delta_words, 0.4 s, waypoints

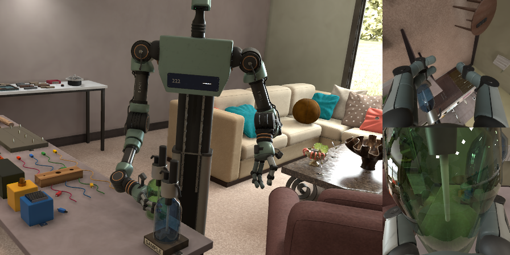R -55 641 1260, 81 9 -57, -58 -1 -82, 61, tips 0 -42 144, 12 35 145, -12 36 145. L 297 508 1216, -1 81 -58, 39 -53 -75, 39, tips 0 29 146, 12 -28 147, -12 -28 147. Base. Camera 720, 2 26 97, 100 -7 0

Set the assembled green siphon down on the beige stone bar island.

R right 1 down 13 away 2 tipaway 0 close 14t500530494i500477496m500477495 L right 0 tipleft 1 close 1t500501499i500500499m500499500 B500500500
